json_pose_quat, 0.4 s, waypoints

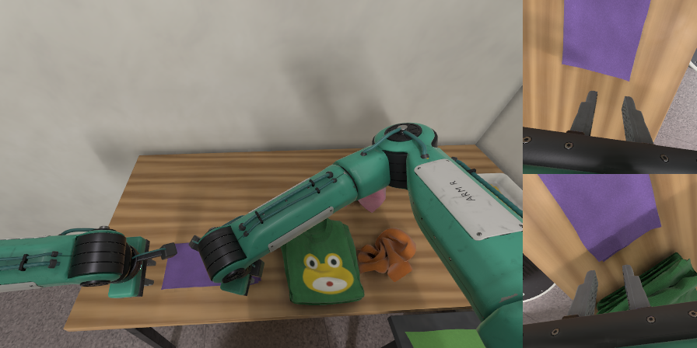R 387 7 840, 25 -21 -95, 91 -28 30, 32. L 391 249 848, 27 0 -96, -96 -3 -27, 32. Base. Head -3 46. Camera 135 -3 1433, 69 -4 -72, -5 -100 0
{"right": {"position": [0.387, 0.007, 0.840], "rotation": [0.160, 0.798, 0.579, 0.041], "gripper": 0.032}, "left": {"position": [0.391, 0.249, 0.848], "rotation": [0.096, -0.709, 0.692, -0.099], "gripper": 0.032}, "base": [0.000, 0.000, 0.000], "head": [-0.053, 0.798]}

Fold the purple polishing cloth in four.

{"right": {"position": [0.410, 0.006, 0.872], "rotation": [0.108, 0.898, 0.427, 0.000]}, "left": {"position": [0.432, 0.292, 0.901], "rotation": [0.052, -0.724, 0.686, -0.054], "gripper": 0.037}}
